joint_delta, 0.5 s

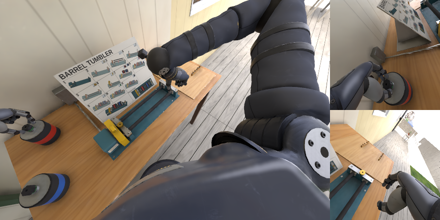R joints 113 41 -115 128 80 -105 151, 426 -226 1016, 0 0 -100, 38 -92 0, 42, tips 15 18 124, 23 75 125, 6 75 125, -10 40 66, -22 39 60. L joints 89 77 -98 88 110 -49 -34, 542 435 963, -1 0 -100, -82 58 1, 31, tips 15 -23 125, 24 -69 125, 6 -69 125, -10 -40 66, -21 -39 60. Torso joints 710. Base. Camera 112 -29 1407, 47 -22 -85, -43 -90 0

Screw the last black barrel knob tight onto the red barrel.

R500499500499500500500499t500500500i500501501m500500500r500500499l500500499 L492496501492508504485494t500502500i500508500m500508500r500500500l500500500 B500500500
